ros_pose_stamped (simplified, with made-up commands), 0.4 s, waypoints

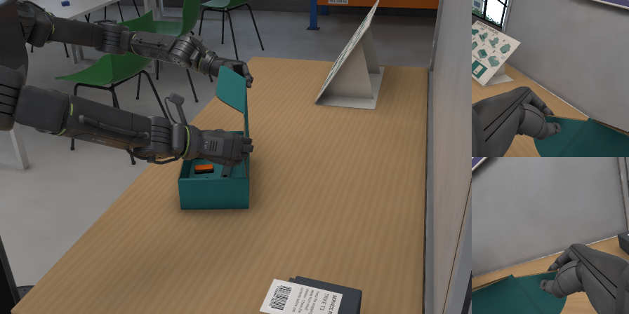R 663 -156 193, 44 80 -41, 88 -48 0, 0, tips 13 30 104, 13 47 106, 5 36 63, -8 34 56, -18 33 50. L 664 161 193, 42 -81 -41, -88 -47 1, 0, tips 12 -30 105, 14 -45 106, 5 -36 62, -8 -33 56, -18 -33 50. Base. Camera 686 -1084 664, -4 88 -48, 100 2 -4
right_pose: {position: {x: 0.6626, y: -0.1561, z: 0.1935}, orientation: {x: -0.720, y: -0.430, z: -0.469, w: 0.277}}
right_gripper: {position: 0.0000}
right_thumb: {thumb_x: 0.0129, thumb_y: 0.0298, thumb_z: 0.1044}
right_index: {index_x: 0.0134, index_y: 0.0475, index_z: 0.1056}
right_middle: {middle_x: 0.0051, middle_y: 0.0363, middle_z: 0.0626}
right_ring: {ring_x: -0.0084, ring_y: 0.0336, ring_z: 0.0557}
right_little: {little_x: -0.0179, little_y: 0.0327, little_z: 0.0503}
left_pose: {position: {x: 0.6641, y: 0.1609, z: 0.1933}, orientation: {x: 0.719, y: -0.432, z: 0.465, w: 0.283}}
left_gripper: {position: 0.0000}
left_thumb: {thumb_x: 0.0124, thumb_y: -0.0296, thumb_z: 0.1050}
left_index: {index_x: 0.0136, index_y: -0.0452, index_z: 0.1059}
left_middle: {middle_x: 0.0051, middle_y: -0.0364, middle_z: 0.0624}
left_ring: {ring_x: -0.0081, ring_y: -0.0334, ring_z: 0.0557}
left_little: {little_x: -0.0182, little_y: -0.0330, little_z: 0.0497}
base: {forward: 0.0000, left: 0.0000, turn_left: 0.000}

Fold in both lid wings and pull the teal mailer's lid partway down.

right_pose: {position: {x: 0.6627, y: -0.1561, z: 0.1935}, orientation: {x: -0.720, y: -0.430, z: -0.469, w: 0.277}}
right_thumb: {thumb_x: 0.0147, thumb_y: 0.0467, thumb_z: 0.0988}
right_index: {index_x: 0.0169, index_y: 0.0298, index_z: 0.0989}
right_middle: {middle_x: 0.0051, middle_y: 0.0363, middle_z: 0.0606}
right_ring: {ring_x: -0.0084, ring_y: 0.0336, ring_z: 0.0537}
right_little: {little_x: -0.0179, little_y: 0.0327, little_z: 0.0483}
left_pose: {position: {x: 0.6642, y: 0.1607, z: 0.1932}, orientation: {x: 0.719, y: -0.433, z: 0.464, w: 0.283}}
left_thumb: {thumb_x: 0.0164, thumb_y: -0.0580, thumb_z: 0.0898}
left_index: {index_x: 0.0192, index_y: -0.0177, index_z: 0.0898}
left_middle: {middle_x: 0.0051, middle_y: -0.0365, middle_z: 0.0581}
left_ring: {ring_x: -0.0081, ring_y: -0.0335, ring_z: 0.0516}
left_little: {little_x: -0.0172, little_y: -0.0330, little_z: 0.0477}
base: {forward: 0.0001, left: 0.0000, turn_left: 0.000}
